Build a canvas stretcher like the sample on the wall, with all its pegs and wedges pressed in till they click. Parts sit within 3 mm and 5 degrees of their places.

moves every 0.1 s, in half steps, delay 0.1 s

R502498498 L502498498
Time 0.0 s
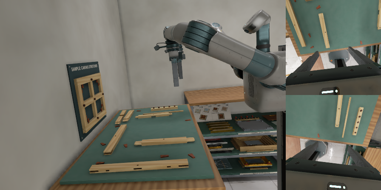C510 R565547634500600500513500599128e642467667 L540543529500600500512500599128e554490446

B500497504
B500489514
B500477527
B500466540
B500457551
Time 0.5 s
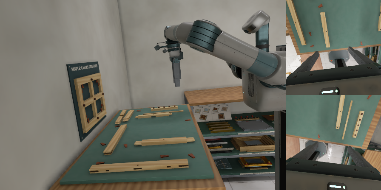C510 R559547633500600500507500600128e637467670 L541543526500600500507500600128e558489446

B500449561
B501443568
B502439573
B502438575
B502438575
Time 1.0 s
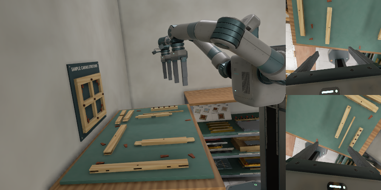C510 R538547633500600500482500598128e606467687 L547543525500600500482500598128e581490450

B502441572
B501445567
B501452559
B500460548
B500470536
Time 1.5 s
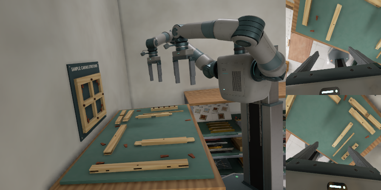C510 R516547627501600500457500590128e564467695 L552543525500600500457500590128e608490462

B500481524
B500492511
hold
hold
hold
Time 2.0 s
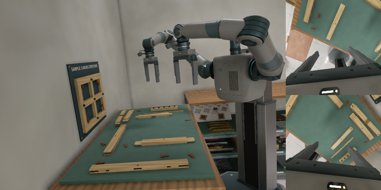C510 R513547624500600500453500588128e557467696 L553543524500600500453500588128e612490464

hold
hold
hold
hold
hold
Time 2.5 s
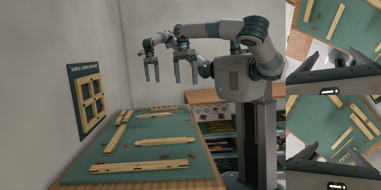C510 R512547625501600500453500588128e557467696 L553543524500600500453500588128e612489464

hold
R500496502
R497496508
R493492517498500502500
R490490523498502504500
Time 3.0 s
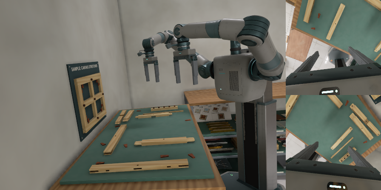C510 R512547625500600500453500588128e557467696 L553543524500600500453500588128e612489464

R487486531498502504500e512506521
R481484540497502506500e516506525
R478482548497502506500e521508530
R475482556497502506500e521514536
R472482567497502508500e524518540
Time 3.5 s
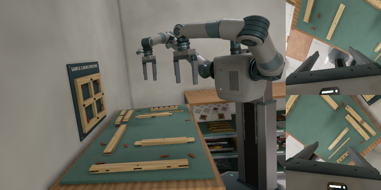C510 R508544633497600498454501589128e561469702 L553543524500600500453500588128e612489464

R470482573497502508500e526522546
R471484581495502508500e526528550
R471486587495502508500e529532552
R472490593495502508500e529538554
R474496597495500508500e527544556
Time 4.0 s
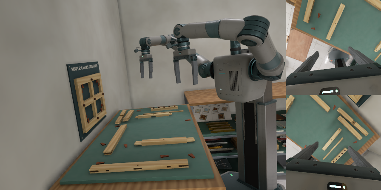C510 R501541649491599493456502590128e567474713 L553543524500600500453500588128e612490464

R474502599495500506500e527550556
R476510600495498506500e525554554
R479516602494498504500e523560552
R480524600494496504500e518566551
R482532598496496504500
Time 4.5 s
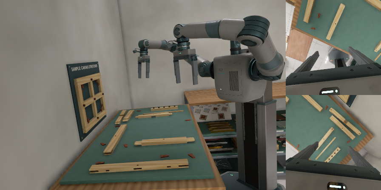C510 R495544672487598487454505589128e574489728 L553543524500600500453500588128e612490464

R484542592496494502500
R483550584496492502500
R484558576494488501500e497586534
R484564566496486500500e490590529
R483570556496484498500e482592522
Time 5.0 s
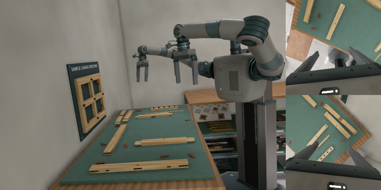C510 R491555690487597482448509585128e576506737 L553543524500600500453500588128e612490464

R482574544496482498500e475590514
R479578532498480498500e468588507
R477578518498476498500e466586501
R474576506500474498500e457588494
R474572496500472498500e451584486
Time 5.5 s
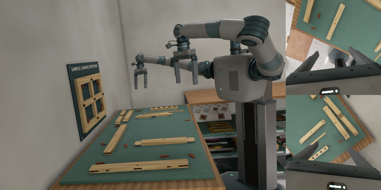C510 R486569696491597477437512577128e572520739 L553543524500600500453500588128e612490464

R471568486502472500500e444576481
R468562477502470500500
R465554469504468500500
R465548463504468500500e436552461 Le496500502
R464540459506466501500e436544457
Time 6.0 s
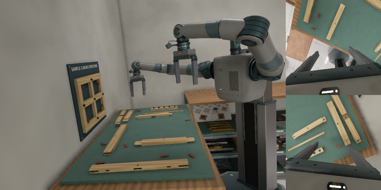C510 R479583693497597476422512562128e562535735 L553543524500600500453500588128e612490464

R462532457506466501500e436530457
R462526451508464501500e433526449
R462516453510468503500e435516449
R464508455510468503500e439510449
R466500457510470503500e444500451
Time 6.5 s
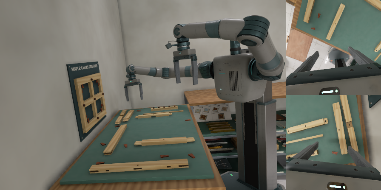C510 R471590684502598481410510542128e549542726 L553543524500600500453500588128e612490464

R468494459510472503500e450496452
R469488461512474505500e450490452
R471484464512474505500e454488454
R473482468512476505500e458488455
R476480472510478503500e462486459
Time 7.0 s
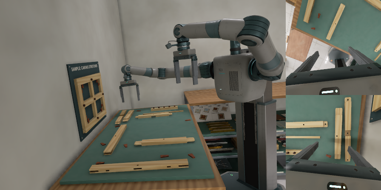C510 R464589676503599490403505523128e539541717 L553543524500600500453500588128e612490464

R478478474510480503500e467486461
R480478478510484503500e469488465
R484478479508486503500e475486468
R487480485508488503500e480486474 Le496500502
R489482487506490503500e486486479
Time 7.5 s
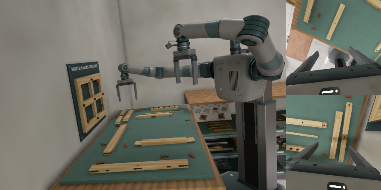C510 R458584671501600497400502510128e532537709 L553543524500600500453500588128e612489464

R493486491506492503500
R495488492504494502500
hold
R500494498
hold
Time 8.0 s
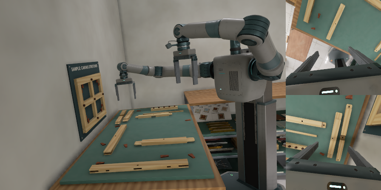C510 R457583669500600500400500506128e531536707 L553543524500600500453500588128e612489464

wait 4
R506496497
hold
R506494497
hold
R504496500
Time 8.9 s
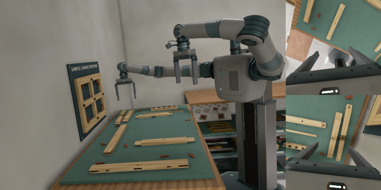C510 R457582669500600500400500506128e531536707 L553543524500600500453500588128e612489464

hold
hold
R486526505500500502460
R467556513500500502460
R444592521500500500460
R430610524500500500500
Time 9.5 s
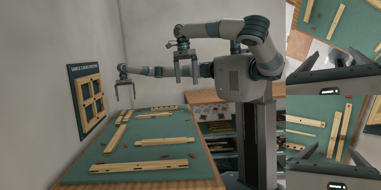C510 R455586670500600500400500506128e530537706 L554543524500600500453500588128e612489464

R434606524
R448586521502500504460
R469558513500500504460
R487536507500500504463
R496520502
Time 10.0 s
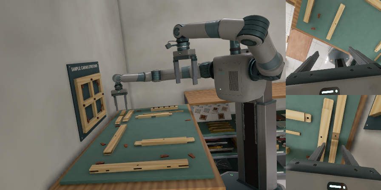C510 R442607675501600500400501506046e525544697 L553543524500600500453500588128e612489464

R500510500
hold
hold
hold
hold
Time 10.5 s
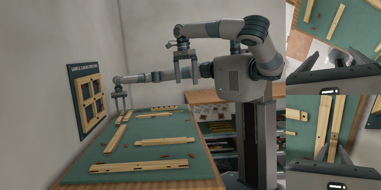C510 R442609675500600500400500506046e525545697 L553543524500600500453500588128e612489464

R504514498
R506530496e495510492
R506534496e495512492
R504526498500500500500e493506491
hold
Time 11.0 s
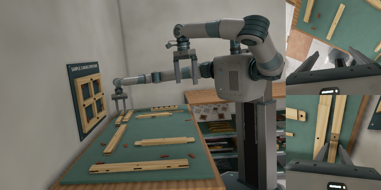C510 R442614674500600500400500506046e525546697 L553543524500600500453500588128e612489464

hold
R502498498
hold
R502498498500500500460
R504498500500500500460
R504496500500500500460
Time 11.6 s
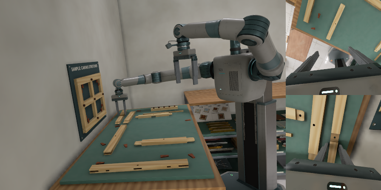C510 R442615674500600500400500506044e525546697 L553543524500600500453500588128e612489464

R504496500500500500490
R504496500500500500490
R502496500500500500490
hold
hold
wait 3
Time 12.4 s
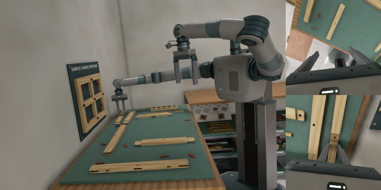C510 R442615675500600500400500506033e525546696 L553543524500600500453500588128e612489464

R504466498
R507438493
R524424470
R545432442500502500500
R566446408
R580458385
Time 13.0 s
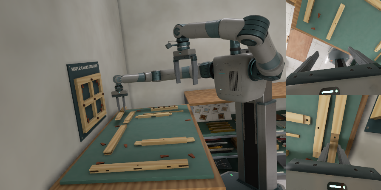C510 R445606671500600500400500506033e526543699 L553543524500600500453500588128e612489464

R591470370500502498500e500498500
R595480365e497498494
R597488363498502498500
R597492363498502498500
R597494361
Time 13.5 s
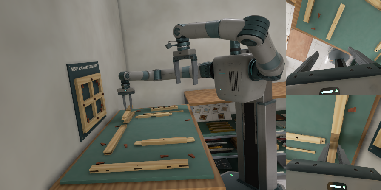C510 R462600645499600501400499507033e526542700 L553543524500600500453500588128e612489464

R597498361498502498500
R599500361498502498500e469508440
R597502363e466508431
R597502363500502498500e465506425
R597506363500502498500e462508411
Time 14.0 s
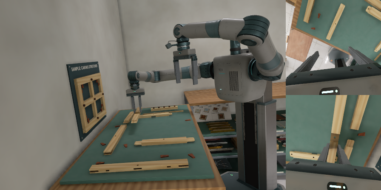C510 R483600614499600500400499509033e520544688 L553543524500600500453500588128e612489464

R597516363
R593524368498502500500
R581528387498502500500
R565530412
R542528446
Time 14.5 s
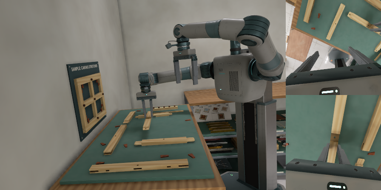C510 R501604587499600501401499511033e514548669 L553543524500600500453500588128e612489464

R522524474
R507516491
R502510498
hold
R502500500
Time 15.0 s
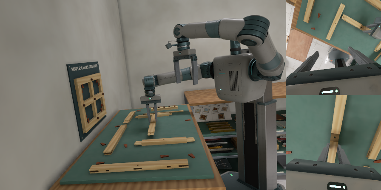C510 R504609583500600500401500511033e513550666 L553543524500600500453500588128e612489464

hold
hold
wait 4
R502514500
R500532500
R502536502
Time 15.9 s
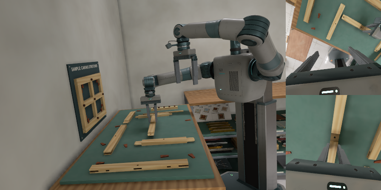C510 R504610583500600500401500511033e513551666 L553543524500600500453500588128e612489464

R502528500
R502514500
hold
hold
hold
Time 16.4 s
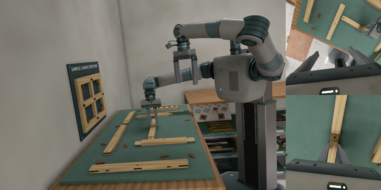C510 R504615583500600500401500511033e514554667 L553543524500600500453500588128e612489464

R502498500500500500513
hold
hold
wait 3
R502468500
R503440506500498500500
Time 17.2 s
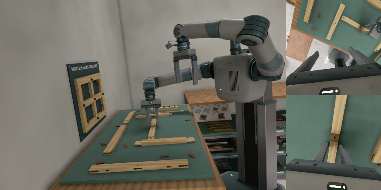C510 R504615583500600500401500511046e514553667 L553543524500600500453500588128e612489464

R499426530500478500500
R495436563500454500500e511462557
R493446601500428500500
R489454627500410500500
R486466642500400500500
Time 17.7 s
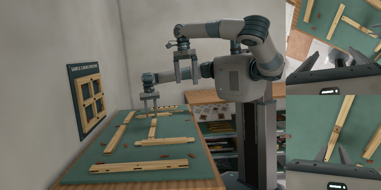C510 R503603594500600500401500483046e515547675 L553543524500600500453500588128e612489464

R486480646502394500500
R486492646502392500500
R486502646502392500500
R486516646502392500500
R488530642502396500500
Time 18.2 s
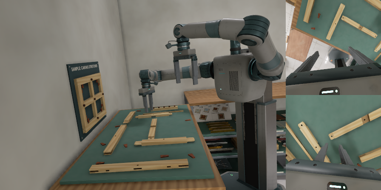C510 R499601627500600500446500416046e530544706 L553543524500600500453500588128e612489464

R490536623500410502500
R492532597500428502500
R495526559500454502500
R498522528
R501516506
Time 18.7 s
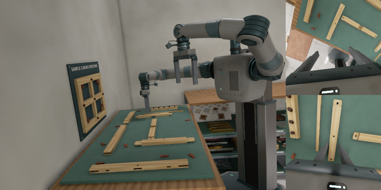C510 R497607645500600499490499401046e541544718 L553543524500600500453500588128e612489464

R502510502
R502504500
hold
hold
hold
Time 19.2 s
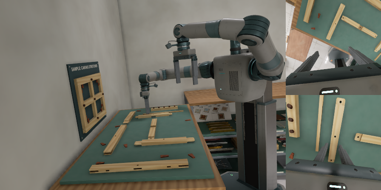C510 R497609646500600500492500400046e541544719 L553543524500600500453500588128e612489464

hold
hold
hold
R504498498
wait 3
R504514498
R504530496
R504540496e493504493
R504536498
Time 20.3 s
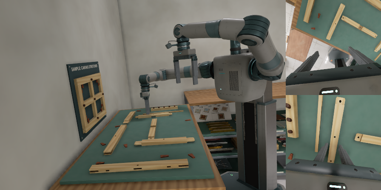C510 R497611646500600500492500400046e541545719 L553543524500600500453500588128e612489464

R504524500500500500500
hold
hold
R502498500
R502498498500500500460
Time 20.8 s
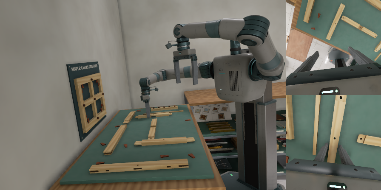C510 R498617645500600500492500400046e541545718 L553543524500600500453500588128e612489464

R502498498500500500460
R502498498500500500465
hold
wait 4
R504462500
R503430494
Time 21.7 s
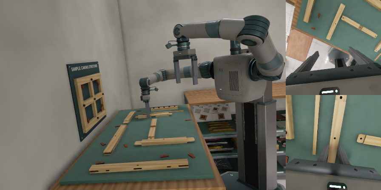C510 R497617645500600500492500400033e541545718 L553543524500600500453500588128e612489464

R501414464
R498424428
R494442386
R492454356502502500500
R492468340
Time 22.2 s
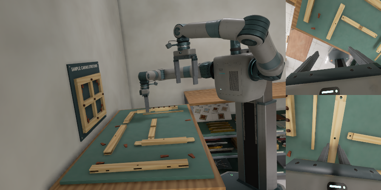C510 R497603636500600500491500400033e535544711 L554543524500600500453500588128e612489464

R494480334500502500500e415502355
R496492334
R496500334498502502500
R494520334
R494536336
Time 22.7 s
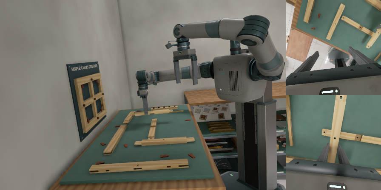C510 R495600602501600501490501400033e518544682 L553543524500600500453500588128e612489464

R496544358
R497540390498502500500
R498532434
R501524470
R501518492
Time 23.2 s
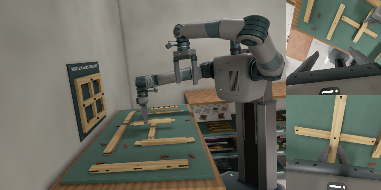C510 R493608574500600500489500401033e512550656 L553543524500600500453500588128e612489464

R502510500
hold
R502500500
hold
hold
